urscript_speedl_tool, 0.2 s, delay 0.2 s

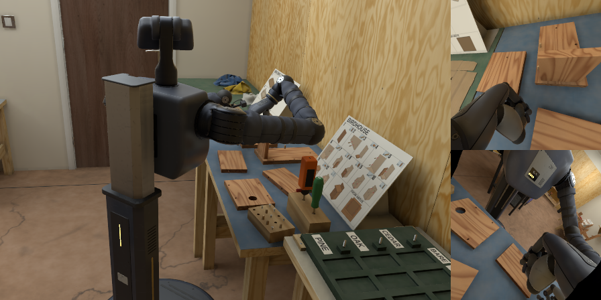R 156 543 1507, -7 100 5, -94 -4 -35, 0, tips 21 44 80, 18 48 125, 6 44 74, -10 40 66, -23 38 59. L 94 673 1688, -4 92 -39, -68 -32 -66, 0, tips 21 -44 80, 18 -48 125, 6 -44 75, -10 -40 66, -22 -39 60. Base. Camera 723, 2 39 92, 100 -6 0

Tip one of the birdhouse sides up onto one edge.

speedl(in_tool([0.055, 0.079, 0.196, -0.05, 0.02, -0.68]), a=5) # right
rq_move(255) # right
set_thumb([0.000, 0.000, 0.000]) # right
set_index([0.000, 0.000, 0.000]) # right
set_middle([0.000, 0.000, 0.000]) # right
set_ring([0.000, 0.000, 0.000]) # right
set_little([0.000, 0.000, 0.000]) # right
speedl(in_tool([0.000, 0.000, 0.000, 0.00, 0.00, 0.00]), a=5) # left
rq_move(255) # left
set_thumb([0.000, 0.000, 0.000]) # left
set_index([0.000, 0.000, 0.000]) # left
set_middle([0.000, 0.000, 0.000]) # left
set_ring([0.000, 0.000, 0.000]) # left
set_little([0.000, 0.000, 0.000]) # left
set_base([0.000, 0.000, 0.00])
